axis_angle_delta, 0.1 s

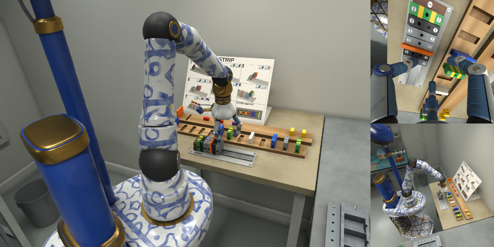R 441 96 67, 3 1 -100, 98 17 3, 67, tips 0 -40 145, 37 21 147, -36 21 147. Base. Camera -259 -495 675, 56 65 -51, 72 -68 -9

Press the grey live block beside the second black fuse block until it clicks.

position: 0.4 -0.2 0.2; rotation: 0.06 -0.97 -0.22 2.3; gripper: 8.2; thumb: 0.0 -1.3 0.3; index: 0.6 0.4 0.0; middle: -0.7 0.4 0.0
base: 0.0 0.0 0.0
